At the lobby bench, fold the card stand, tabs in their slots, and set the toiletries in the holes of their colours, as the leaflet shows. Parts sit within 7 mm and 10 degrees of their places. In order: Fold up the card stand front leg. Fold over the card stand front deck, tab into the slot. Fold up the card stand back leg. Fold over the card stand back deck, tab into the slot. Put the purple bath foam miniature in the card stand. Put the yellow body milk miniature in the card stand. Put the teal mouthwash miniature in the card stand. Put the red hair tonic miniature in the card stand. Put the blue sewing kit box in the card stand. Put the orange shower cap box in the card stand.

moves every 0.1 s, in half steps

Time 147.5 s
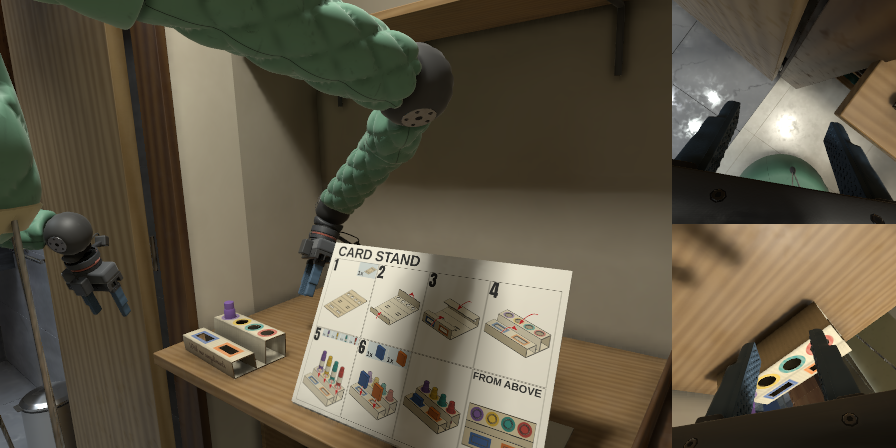C511 R482588512467588466529475408042e531479423 L368591508511593536596500471071e239514489

R631476450506550451500e557428447
R632474446505552449500e550428445
R631474442505552449503e542432451
R630476435505552449500e534436455
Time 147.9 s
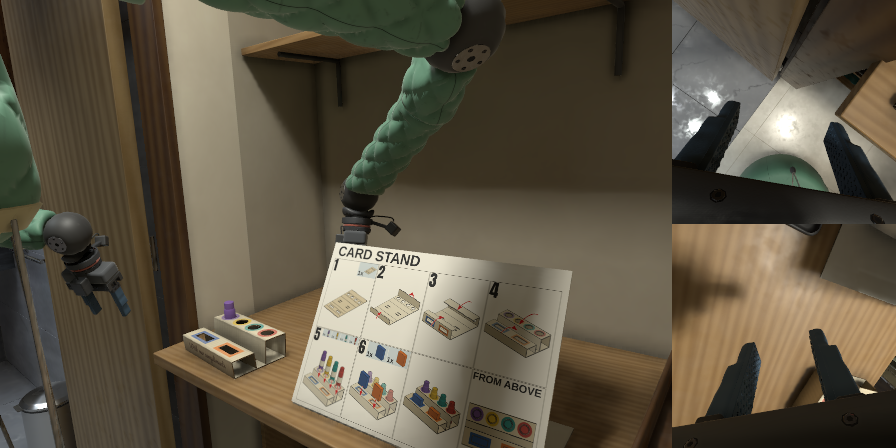C511 R509583501491597478485477404042e544462409 L368591508511593536596500470071e239513489

R625484426506550451504e530446456
R614492417505546455500e532484438
R600504408504540461500e533516426
R586518396503536465500e532538414
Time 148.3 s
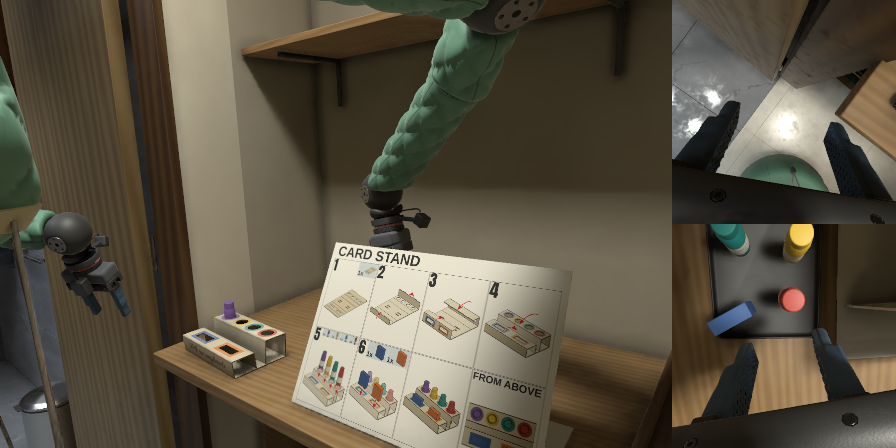C511 R534582484516597481448492415046e552456394 L368591508511593536596500470071e239513489

R562526408503526473500e521546432
R537526431501514486500e514548444
R517518460500506494500e506540468
R505508485e499526493
